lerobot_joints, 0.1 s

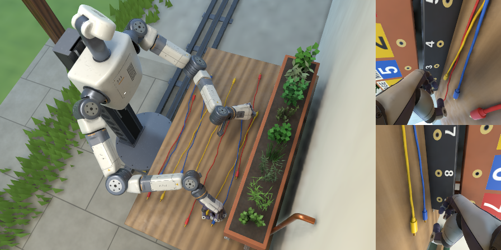R joints 43 38 -42 80 3 -64 3, 701 -406 46, 19 -72 -67, 97 26 0, 14, tips 17 26 106, 17 66 107, 6 44 74, -10 40 66, -21 39 60. L joints 53 8 -58 71 -13 -103 27, 655 169 53, -8 74 -67, -99 -12 0, 16, tips 17 -25 107, 17 -68 107, 6 -44 74, -10 -40 66, -21 -39 59. Torso joints 661. Base. Camera 799 -553 1422, -26 35 -90, 91 40 -10
{"right_j1.pos": 42.8, "right_j2.pos": 37.8, "right_j3.pos": -42.1, "right_j4.pos": 80.1, "right_j5.pos": 2.6, "right_j6.pos": -64.1, "right_j7.pos": 2.9, "right_grip.pos": 15, "right_thumb_x.pos": 17.0, "right_thumb_y.pos": 25.8, "right_thumb_z.pos": 106.5, "right_index_x.pos": 17.4, "right_index_y.pos": 66.3, "right_index_z.pos": 107.4, "right_middle_x.pos": 6.2, "right_middle_y.pos": 43.7, "right_middle_z.pos": 74.1, "right_ring_x.pos": -9.6, "right_ring_y.pos": 40.0, "right_ring_z.pos": 66.5, "right_little_x.pos": -21.4, "right_little_y.pos": 38.9, "right_little_z.pos": 59.6, "left_j1.pos": 52.6, "left_j2.pos": 7.7, "left_j3.pos": -57.7, "left_j4.pos": 70.8, "left_j5.pos": -12.5, "left_j6.pos": -102.7, "left_j7.pos": 27.2, "left_grip.pos": 16, "left_thumb_x.pos": 17.5, "left_thumb_y.pos": -25.2, "left_thumb_z.pos": 106.6, "left_index_x.pos": 17.2, "left_index_y.pos": -68.2, "left_index_z.pos": 107.5, "left_middle_x.pos": 6.4, "left_middle_y.pos": -43.5, "left_middle_z.pos": 74.5, "left_ring_x.pos": -9.9, "left_ring_y.pos": -40.2, "left_ring_z.pos": 65.7, "left_little_x.pos": -21.0, "left_little_y.pos": -39.3, "left_little_z.pos": 59.3, "t1.pos": 661.1, "forward.pos": 0.0, "left.pos": 0.0, "turn_left.pos": 0.0}

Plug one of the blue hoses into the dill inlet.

{"right_j1.pos": 42.3, "right_j2.pos": 35.3, "right_j3.pos": -42.5, "right_j4.pos": 76.4, "right_j5.pos": -1.0, "right_j6.pos": -64.1, "right_j7.pos": 6.2, "right_grip.pos": 11, "right_thumb_x.pos": 17.4, "right_thumb_y.pos": 29.7, "right_thumb_z.pos": 105.5, "right_index_x.pos": 17.8, "right_index_y.pos": 63.1, "right_index_z.pos": 106.5, "right_middle_x.pos": 6.2, "right_middle_y.pos": 43.8, "right_middle_z.pos": 74.3, "right_ring_x.pos": -9.6, "right_ring_y.pos": 40.0, "right_ring_z.pos": 65.5, "right_little_x.pos": -21.3, "right_little_y.pos": 39.4, "right_little_z.pos": 59.1, "left_j1.pos": 51.5, "left_j2.pos": 6.1, "left_j3.pos": -58.7, "left_j4.pos": 66.7, "left_j5.pos": -13.1, "left_j6.pos": -103.4, "left_j7.pos": 31.8, "left_grip.pos": 16, "left_thumb_x.pos": 17.5, "left_thumb_y.pos": -25.1, "left_thumb_z.pos": 106.7, "left_index_x.pos": 17.2, "left_index_y.pos": -68.2, "left_index_z.pos": 107.4, "left_middle_x.pos": 6.4, "left_middle_y.pos": -43.6, "left_middle_z.pos": 74.0, "left_ring_x.pos": -9.9, "left_ring_y.pos": -40.2, "left_ring_z.pos": 65.4, "left_little_x.pos": -21.5, "left_little_y.pos": -39.2, "left_little_z.pos": 59.0, "t1.pos": 660.7, "forward.pos": 0.0, "left.pos": -0.1, "turn_left.pos": 0.0}
